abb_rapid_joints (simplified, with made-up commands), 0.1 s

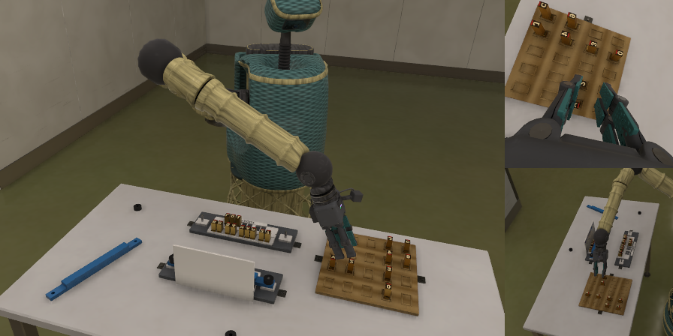R joints 128 20 53 102 130 40 -14, 740 104 981, 13 41 -90, 95 -30 0, 34. Torso joints 544. Base. Camera 1622 -180 1703, -87 4 -49, 3 100 2
MoveAbsJ [127.5,19.6,52.7,101.8,129.8,39.9,-14.0], v10, fine, tool0;
g_MoveTo 33.9;
Set_torso [543.8];
Set_base [0.0,0.0,0.0];

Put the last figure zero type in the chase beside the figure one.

MoveAbsJ [124.2,14.4,55.0,93.5,130.9,42.1,-15.2], v400, fine, tool0;
Set_torso [542.9];
Set_base [0.1,0.0,0.0];
